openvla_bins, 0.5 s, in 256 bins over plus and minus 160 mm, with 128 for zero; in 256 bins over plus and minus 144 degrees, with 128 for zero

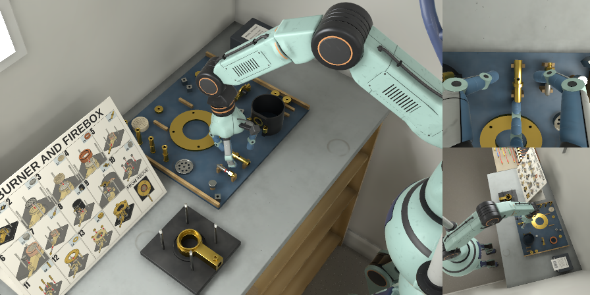R 38 14 1518, 21 72 66, -91 39 -14, 65, tips 0 -41 143, 35 20 143, -35 20 143. Base. Camera 1229, 0 -62 -78

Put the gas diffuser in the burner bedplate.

146 135 122 128 128 128 118 128 128 128 128 128 128 128 128 128 128 128 128
